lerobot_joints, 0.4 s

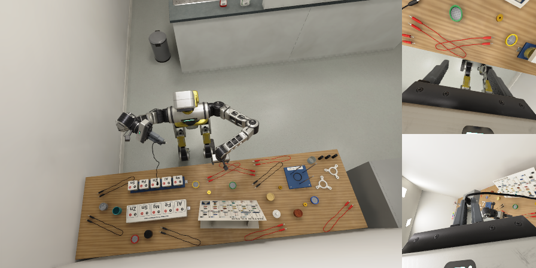R joints 143 40 -78 66 -52 67 -128, 429 -130 1508, 58 79 -20, 35 -47 -81, 11. L joints 111 43 -93 101 -73 98 -121, 430 180 1031, 0 0 -100, 0 -100 0, 90. Torso joints 358. Base. Camera 861 71 2467, -42 0 -91, 11 99 -5
{"right_j1.pos": 142.9, "right_j2.pos": 39.7, "right_j3.pos": -77.7, "right_j4.pos": 65.6, "right_j5.pos": -51.9, "right_j6.pos": 67.4, "right_j7.pos": -127.5, "right_grip.pos": 10, "left_j1.pos": 110.8, "left_j2.pos": 43.4, "left_j3.pos": -92.9, "left_j4.pos": 101.1, "left_j5.pos": -72.9, "left_j6.pos": 98.3, "left_j7.pos": -121.4, "left_grip.pos": 82, "t1.pos": 358.5, "forward.pos": 0.0, "left.pos": 0.0, "turn_left.pos": 0.0}

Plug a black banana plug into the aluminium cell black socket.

{"right_j1.pos": 142.8, "right_j2.pos": 39.6, "right_j3.pos": -77.7, "right_j4.pos": 65.5, "right_j5.pos": -51.9, "right_j6.pos": 67.3, "right_j7.pos": -127.6, "right_grip.pos": 0, "left_j1.pos": 110.8, "left_j2.pos": 43.5, "left_j3.pos": -92.8, "left_j4.pos": 101.2, "left_j5.pos": -72.9, "left_j6.pos": 98.3, "left_j7.pos": -121.4, "left_grip.pos": 82, "t1.pos": 358.5, "forward.pos": 0.0, "left.pos": 0.0, "turn_left.pos": -0.4}
